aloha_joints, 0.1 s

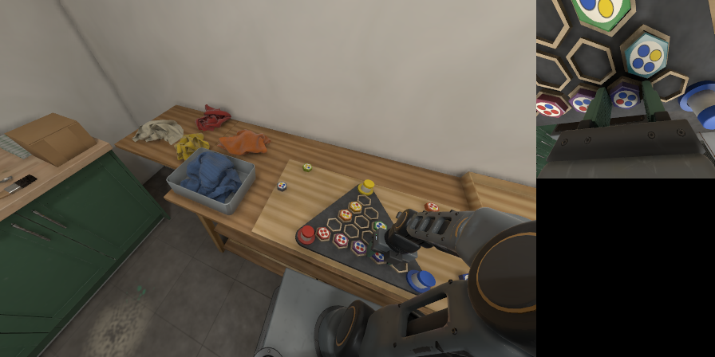R joints 16 1 144 -1 35 -13, 314 -72 46, -1 0 -100, -4 -100 0, 49. Torso joints 511. Base. Camera 12 194 635, 60 23 -76, 36 -93 0
[0.273, 0.014, 2.513, -0.009, 0.619, -0.225, 0.52, 0.511, 0.000, 0.000, 0.000]

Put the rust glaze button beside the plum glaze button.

[0.273, -0.012, 2.508, -0.009, 0.649, -0.225, 0.52, 0.511, 0.000, 0.000, 0.000]
